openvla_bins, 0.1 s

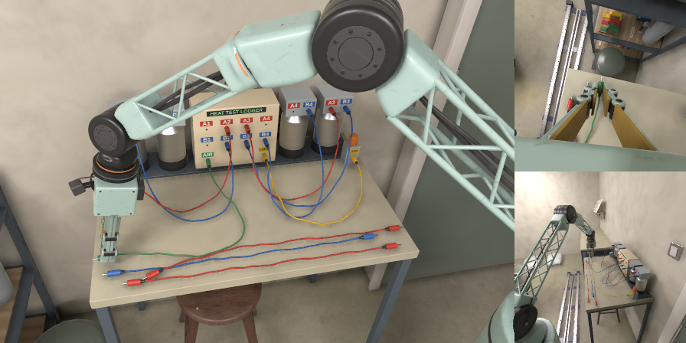R -350 185 1015, -26 79 56, -30 -61 73, 12. Base. Camera 847, 4 -77 -63

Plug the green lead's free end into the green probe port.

127 121 127 127 137 136 0 128 128 128
